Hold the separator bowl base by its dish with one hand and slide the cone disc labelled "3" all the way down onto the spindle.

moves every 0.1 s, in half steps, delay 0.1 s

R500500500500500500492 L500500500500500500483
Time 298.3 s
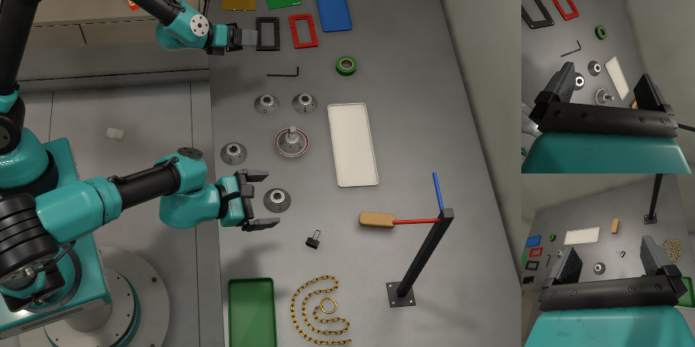C561 R507807405588541525521514403094 L492832534581549532558439446094

R493522518499498502500 L505508494505508504500
R483556544495496506500 L514522483509520511500
R476578561492496509500 L521532479511526515500
R472582566491494508500 L524532476513530516500
R472580569492492506500 L522532474514530515500
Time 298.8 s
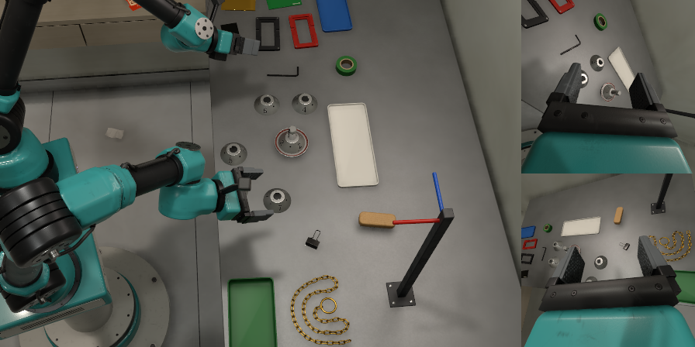C561 R503820415585546526523511403086 L495836530581554524554448434077

R472578569492492506500 L524532473512530513500
R472580569492492503500 L525532471514532512500
R472578566492492503500 L522532471514532512500
R471580567492492503500 L523532470512532510500
R471578567493492502500 L523532470512532510500
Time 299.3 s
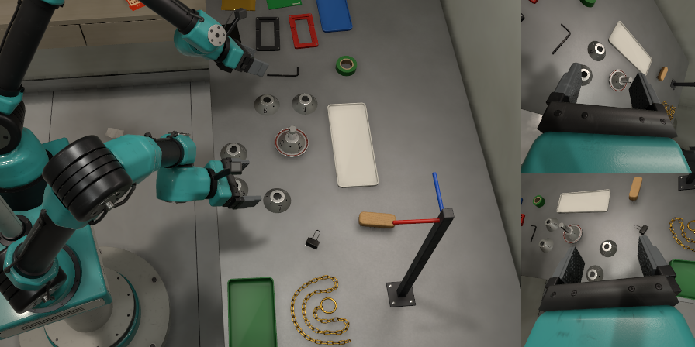C561 R496841433581552528530505405086 L501845523579561508537463415077

R474580564494492500500 L523530470513532509500
R475582563494494500500 L523532470512532508500
R476584558497494500500 L523532470512532508500
R477588554498496499500 L522534471512534508500
R480580541 L520532470512534508500
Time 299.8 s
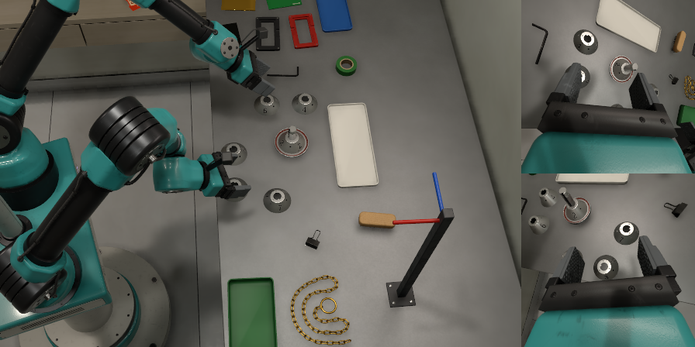C561 R489864450579553530536501407086 L508854515573568492512476404077

R486568528500500497500 L520532470512534505500
R492548512 L519530472510534504500
R498530506501500498500 L519532474510534504500
R499514502 L516532472510534504500
R500508500 L515534473510534504500
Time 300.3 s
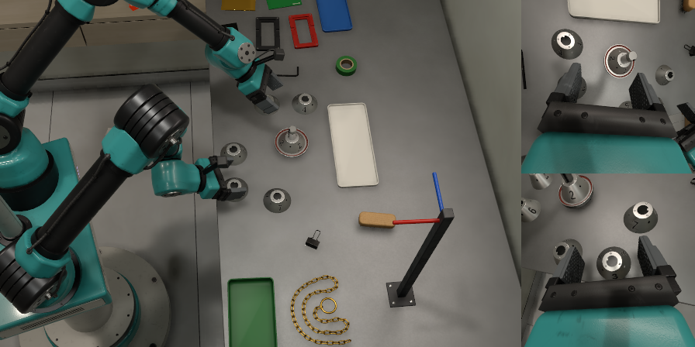C561 R487878456580552530535500406086 L513863507565573477481487403077

L514532478509534502500
L513534479509534502500
L511534481510534501500
L509532481508534499500
L506534484507534501500
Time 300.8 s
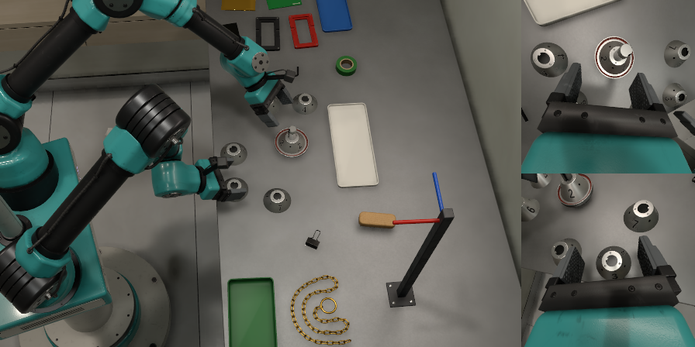C561 R487878456580552530535500406086 L516872501554576465451495413077

L505534488507534501500
R500500500500502500500 L504532490506532500500
L500524494504526498500
L500516497504516498500
L501508498503510500500
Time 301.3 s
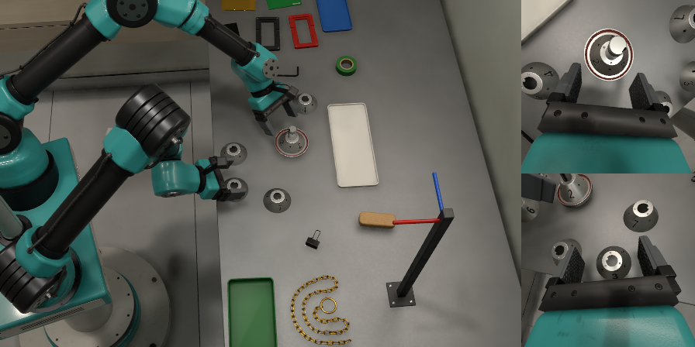C561 R487878456580552530535500406086 L517880498543578455429499430077

L498506499
L498504499500502500500
hold
hold
hold
R501516498 L507516495500502500500
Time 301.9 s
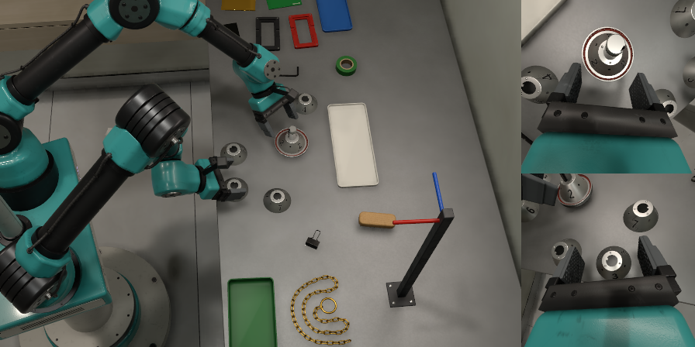C561 R487878456580552530535500406086 L517881498541579455426500433077

R503532500 L513532488
R503538500 L513534488
R500530500 L508522494
R498524499 L503518497
R500518500 L501514498
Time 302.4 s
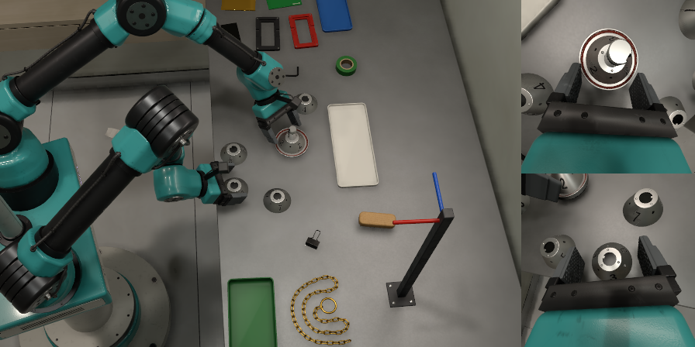C561 R487885456580552530535500406086 L519887495541579454425500433077

R500514500 L500510500
R500510500 L500510500
R500508500 L500512500
R500508500 L500514500
R500506500500502500497 L501514498500500500497
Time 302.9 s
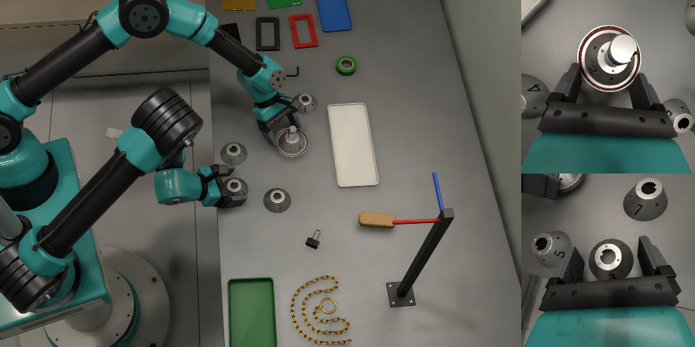C561 R487889456580551530535500406086 L519890495541579454426500433078

hold
R500506500499500502497
hold
R500506500499500502497
hold
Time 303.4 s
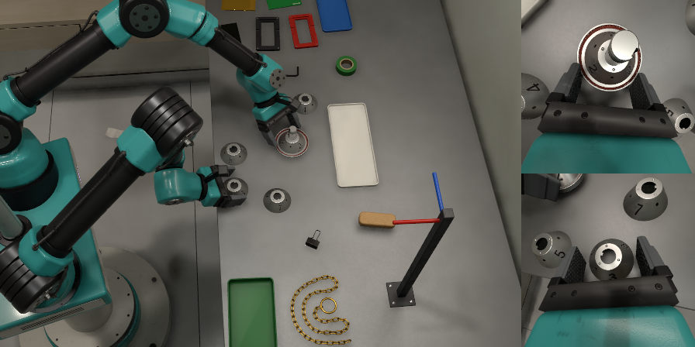C561 R487889456581551530534500406081 L519890496541578453425500433078

R500506500500500500497 L503512497502500501497
hold
R500506500499500502497
hold
R501506498499500502497 L503512497502500501497
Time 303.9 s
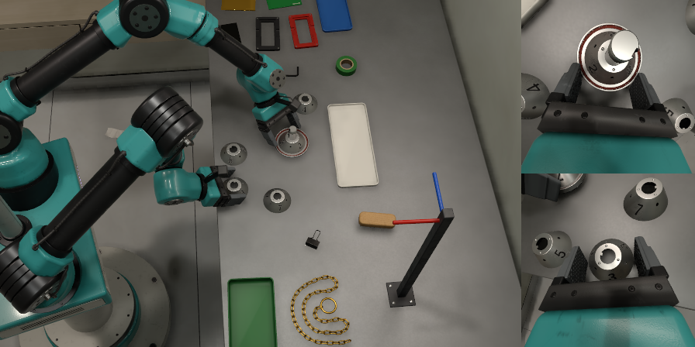C561 R487889456581551530534500406075 L519890496541578454425500433078

hold
R501506498499500502497 L503512497502500501497
hold
R501506498500500500497 L503512497500500500497
hold
R501506498499500502497 L503512497503500500497
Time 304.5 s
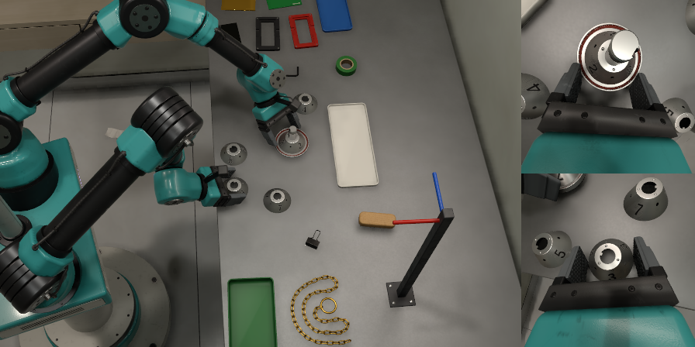C561 R487889456581551530535500406073 L519890496541578453425499434077

hold
L503512497502500501497
L503512497502500501497
hold
R501506498497502503500 L501512496500500500497
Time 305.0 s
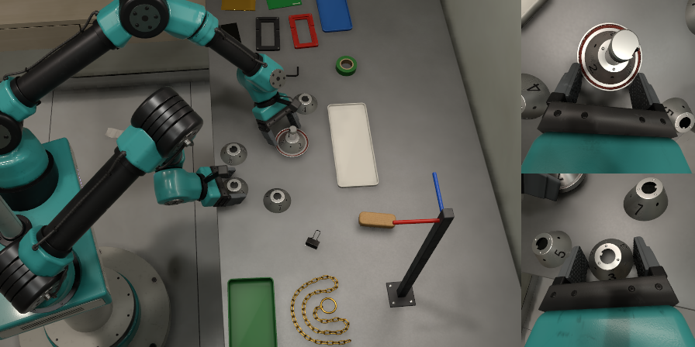C561 R487889456581551530535500406073 L519890496541579453425500434077

R503508500493500515500
R504510501488498526500 L501512496503500500497
R504510501485494532500
R504512501485488532497 L503512497502500501497
R502512501485482529500 L503512497502500501497
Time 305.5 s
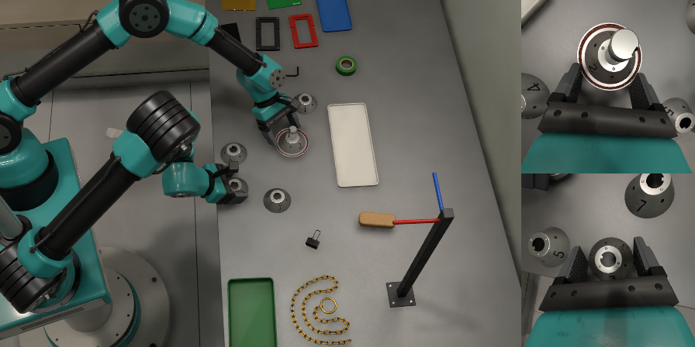C561 R488889456568568528537500407073 L519890496541578454425500434076

R499510502485478527500 L503512497502500501497
R497510503488474524500
R497510503489470519500 L503512497500500500497
R497510503490468515500
R499508504491466511500 L501512496502500501497
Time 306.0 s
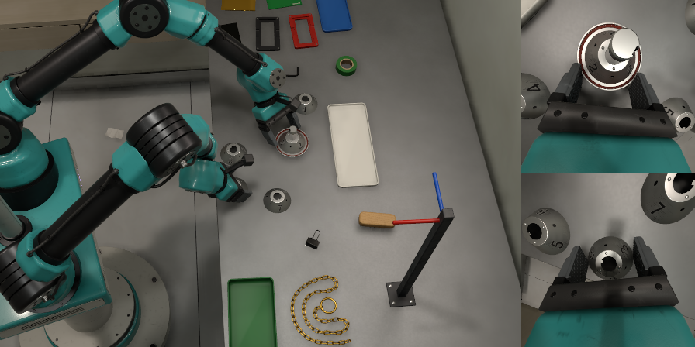C561 R488890457546583532557500418073 L519890496541578453425500434076

R497508503493464508500 L501512496502500501497
R499508504495462506500 L502512494502500501497
R497508503496462505500
R497508503497464503500 L503512497502500501497
R497508503499464502500
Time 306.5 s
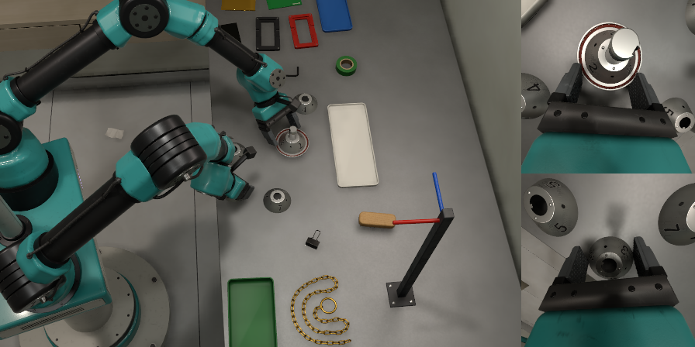C561 R487890458529587540581500441073 L519890496541578454425500433075

R499508504500464500500
R497508503500466500500
R499506504503468500500 L501512496
R499506504504470498500
R500506506507468498500
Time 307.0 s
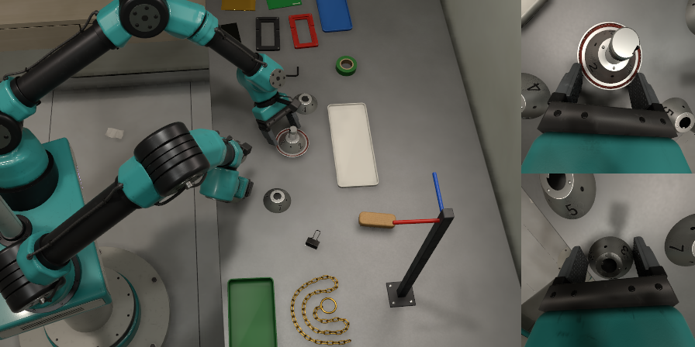C561 R486890458516587546595499468073 L519890496541578453425499433075

R497506503511466499500
R500506503511464499500
R499506502514466499500
R496506502517468502500
R497504497521470503500
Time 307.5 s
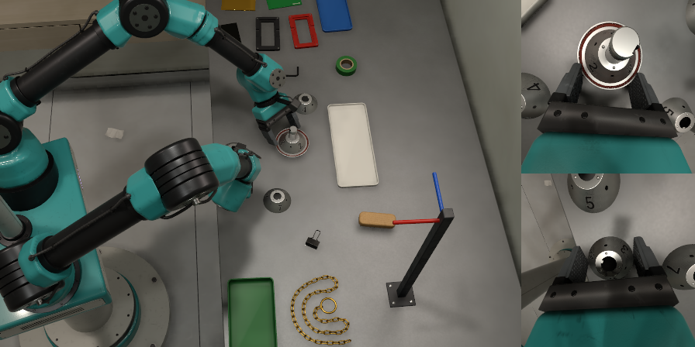C561 R485890458501581558600500498073 L519890496541578454425500433075

R497504500524474505500
R498504499527476505500
R497504500529480506500
R498504499530484508500
R501504498528490508500
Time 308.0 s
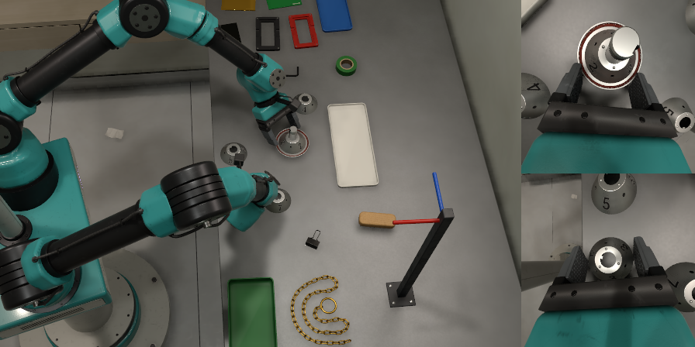C561 R484889458485565575598499520073 L519890496541579454425500433075

R501506498520492507500
R500506500515494505500
R500506500509498505500
R500506500503500503500
hold
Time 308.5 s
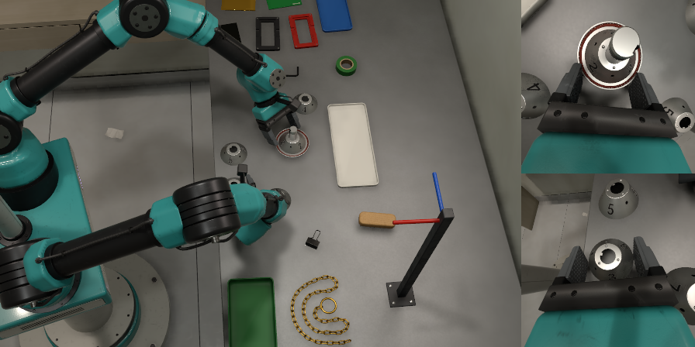C561 R484888457479551583597499525073 L519890496541579453425499433075

hold
R506472505499494502500
R515438510499486502500
R531422516498482499500
R545430521500482500500
